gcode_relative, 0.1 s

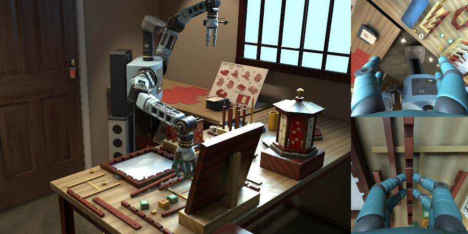R 346 -696 50, -1 1 -100, 79 -62 -1, 8, tips 19 -12 130, 19 12 130, -19 13 130, -19 -12 130. L 396 113 504, 0 0 -100, 0 -100 0, 112, tips 19 66 131, 19 -66 131, -19 -66 131, -19 66 131. Base. Camera 493 -2133 765, -12 94 -30, 99 14 2

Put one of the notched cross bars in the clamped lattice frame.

T1 G91 G1 X-16.5 Y12.0 Z7.8 A1.2 B1.7 C0.0 S0.0
